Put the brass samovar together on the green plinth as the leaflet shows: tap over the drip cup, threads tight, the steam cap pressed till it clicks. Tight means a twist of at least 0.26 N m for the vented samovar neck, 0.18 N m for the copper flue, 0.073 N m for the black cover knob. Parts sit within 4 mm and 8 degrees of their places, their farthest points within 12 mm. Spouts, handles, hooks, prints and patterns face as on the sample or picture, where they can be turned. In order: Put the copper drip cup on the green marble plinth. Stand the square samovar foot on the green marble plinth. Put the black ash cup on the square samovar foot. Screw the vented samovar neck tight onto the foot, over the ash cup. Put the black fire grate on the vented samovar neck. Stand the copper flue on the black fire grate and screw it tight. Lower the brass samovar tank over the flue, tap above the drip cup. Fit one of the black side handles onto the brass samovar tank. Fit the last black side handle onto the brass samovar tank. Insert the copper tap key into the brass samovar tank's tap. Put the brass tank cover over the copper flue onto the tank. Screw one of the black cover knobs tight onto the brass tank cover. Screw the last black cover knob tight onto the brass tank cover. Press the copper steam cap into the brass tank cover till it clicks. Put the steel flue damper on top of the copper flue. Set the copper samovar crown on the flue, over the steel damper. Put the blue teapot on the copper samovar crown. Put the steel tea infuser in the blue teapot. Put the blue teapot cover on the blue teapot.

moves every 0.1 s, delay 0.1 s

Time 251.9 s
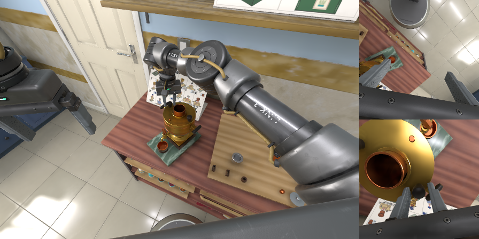C549 R486626383501600499402500479035e519545331 L439561293500600500401500485110e379487270

R500500499500441500500
R500499499499441501500e505491502
R500500499499441501500e502497500
R500500500499441501500e501500501
R500500500500440500500e500499500
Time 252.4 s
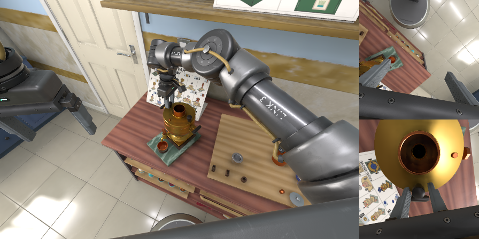C549 R486626383500600499460500408035e522541332 L439561293500600500401500485110e379487270

R500500500500441500500e500498500
R500500500500441500500e500498500
R500500500500440500500e500502501
R500499500500440500500e500502501
R500500500499441500500e499500500
